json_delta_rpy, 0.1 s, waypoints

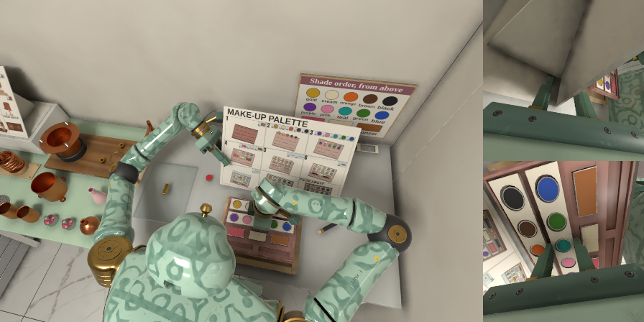R 396 -64 84, -1 11 -99, -99 -16 -1, 35. L 566 113 98, -25 -77 -59, -87 -10 49, 36. Base. Camera 118 -154 935, 47 22 -86, 35 -93 -5

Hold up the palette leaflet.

{"right": {"position": {"x": 0.4, "y": 0.2, "z": 0.7}, "rotation": {"roll": 0.2, "pitch": 0.1, "yaw": 0.2}, "grip": 0.18}, "left": {"position": {"x": 0.2, "y": 1.0, "z": 0.6}, "rotation": {"roll": -0.1, "pitch": 0.0, "yaw": -0.5}, "grip": 0.00}}
